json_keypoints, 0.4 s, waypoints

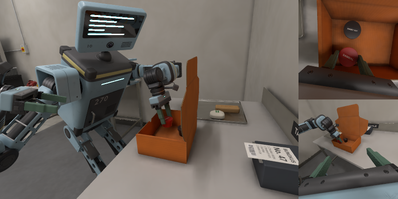R 330 -379 242, 61 72 -34, 77 -63 4, 110. L 507 -7 67, 27 0 -96, 0 -100 0, 56. Base. Camera 828 -599 376, -54 78 -30, 83 55 -8
{"right": {"points": [257.2, -465.8, 282.5, 280.0, -338.3, 239.7, 380.4, -420.7, 244.9]}, "left": {"points": [474.1, -7.3, 182.0, 506.9, -45.5, 66.6, 506.9, 30.8, 66.6]}, "base": [0.0, 0.0, 0.000]}

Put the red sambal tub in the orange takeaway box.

{"right": {"points": [257.0, -465.8, 282.3, 279.7, -338.2, 239.4, 380.2, -420.6, 244.7]}, "left": {"points": [473.1, -6.6, 153.0, 506.0, -49.9, 37.6, 506.1, 36.4, 37.5]}}
